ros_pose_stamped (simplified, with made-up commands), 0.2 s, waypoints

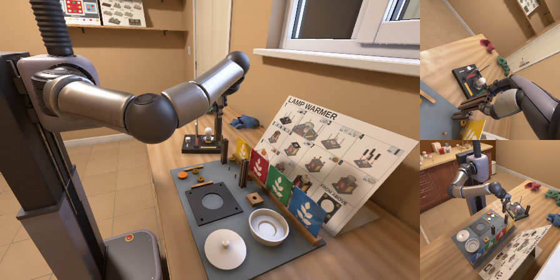R 496 -128 224, 1 1 -100, 9 100 1, 15, tips 13 26 104, 20 53 105, 6 53 105, -9 35 49. Base. Camera 232 -715 458, 33 82 -47, 93 -36 2
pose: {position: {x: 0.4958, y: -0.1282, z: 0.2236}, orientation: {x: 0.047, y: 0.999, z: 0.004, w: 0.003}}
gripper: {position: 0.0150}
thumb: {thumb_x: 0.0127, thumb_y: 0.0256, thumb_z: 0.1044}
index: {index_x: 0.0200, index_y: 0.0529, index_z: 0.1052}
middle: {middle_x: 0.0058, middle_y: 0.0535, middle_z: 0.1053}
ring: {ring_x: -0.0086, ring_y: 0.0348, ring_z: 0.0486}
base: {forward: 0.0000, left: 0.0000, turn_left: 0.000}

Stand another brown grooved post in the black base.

pose: {position: {x: 0.5298, y: -0.0695, z: 0.2595}, orientation: {x: 0.126, y: 0.992, z: 0.011, w: 0.010}}
gripper: {position: 0.0001}
thumb: {thumb_x: 0.0143, thumb_y: 0.0403, thumb_z: 0.0995}
index: {index_x: 0.0190, index_y: 0.0468, index_z: 0.1034}
middle: {middle_x: 0.0048, middle_y: 0.0459, middle_z: 0.1023}
ring: {ring_x: -0.0086, ring_y: 0.0352, ring_z: 0.0478}
base: {forward: -0.0001, left: 0.0001, turn_left: 0.000}
